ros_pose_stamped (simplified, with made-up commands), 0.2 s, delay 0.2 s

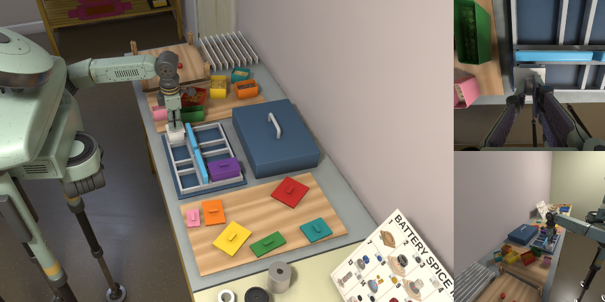R 465 331 94, 0 0 -100, 24 -97 0, 10. Base. Camera 602 -815 1082, 3 71 -70, 100 -5 -1
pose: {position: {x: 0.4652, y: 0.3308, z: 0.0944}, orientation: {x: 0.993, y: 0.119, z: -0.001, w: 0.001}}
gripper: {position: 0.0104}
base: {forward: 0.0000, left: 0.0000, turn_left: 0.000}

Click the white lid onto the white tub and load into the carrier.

pose: {position: {x: 0.4642, y: 0.3312, z: 0.0860}, orientation: {x: 0.993, y: 0.120, z: 0.000, w: 0.000}}
gripper: {position: 0.0000}
